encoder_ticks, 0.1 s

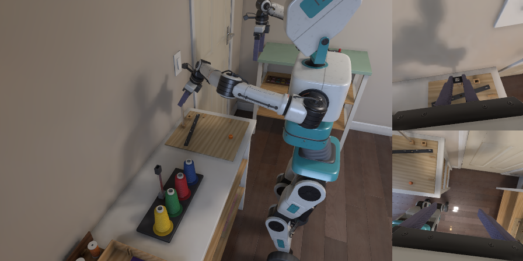R joints 137 68 -105 106 -65 112 -140, 367 -358 347, 0 0 -100, 0 -100 0, 128. L joints 101 2 -109 58 -97 64 61, 682 10 175, 50 0 -87, 1 -100 0, 27. Torso joints 387. Base. Camera 88 1150 947, 33 -73 -60, -92 -39 -3
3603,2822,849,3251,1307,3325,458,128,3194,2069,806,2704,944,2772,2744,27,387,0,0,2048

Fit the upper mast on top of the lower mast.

3603,2822,849,3251,1307,3325,459,128,3234,2119,819,2761,958,2797,2738,0,387,0,0,2048
